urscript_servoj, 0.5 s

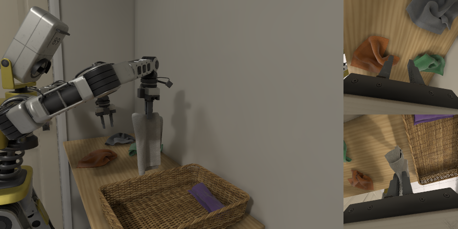R joints 120 28 -103 75 -65 98 44, 498 -153 326, 0 0 -100, 4 -100 0, 8. L joints 100 72 -97 115 89 -85 -44, 414 320 171, 14 0 -99, 99 7 14, 37. Torso joints 448. Base. Camera 181 -1028 532, 43 88 -21, 90 -43 4
servoj([2.0962, 0.4901, -1.7979, 1.3126, -1.1321, 1.7143, 0.7625]) # right
rq_move(236) # right
servoj([1.7472, 1.2589, -1.6877, 1.9995, 1.5462, -1.4899, -0.7625]) # left
rq_move(170) # left
set_torso([0.448])
set_base([0.000, 0.000, 0.0000])

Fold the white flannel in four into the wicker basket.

servoj([2.1174, 0.4687, -1.7911, 1.1059, -1.1477, 1.8156, 0.5822]) # right
rq_move(243) # right
set_base([0.000, 0.000, 0.0002])
